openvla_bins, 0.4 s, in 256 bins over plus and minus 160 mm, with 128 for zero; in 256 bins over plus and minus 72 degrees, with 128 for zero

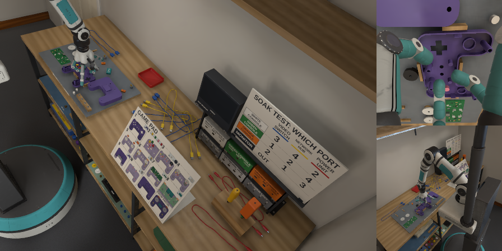R -567 -304 1524, -17 60 78, -94 -33 4, 36, tips 0 -27 133, 111 -36 131, 15 21 132, -15 21 132, -113 -37 129. Base. Camera 1983, 17 -61 -78

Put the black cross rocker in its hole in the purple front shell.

129 125 132 128 129 129 57 128 132 128 128 128 128 127 126 128 129 126 128 128 128 128 128 128 128
